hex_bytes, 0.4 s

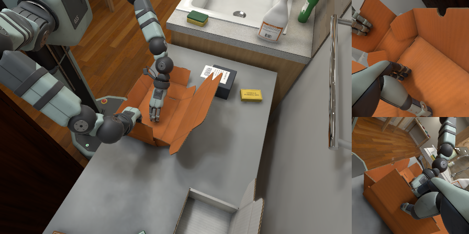R -150 640 376, 2 100 9, 25 -10 96, 0, tips 13 32 104, 17 43 106, 3 43 104, -11 41 103. L -81 759 516, 0 100 -1, 28 1 96, 80, tips 12 7 104, 18 -85 105, 3 -86 105, -10 -85 103. Base. Camera 773, 0 84 54, 100 0 0

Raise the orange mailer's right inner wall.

8415D887C800800800FFF7FE7998278068728247FF82D8087F98418107FF7FC8018008008000B2800800800800800800800800800800800800800800800
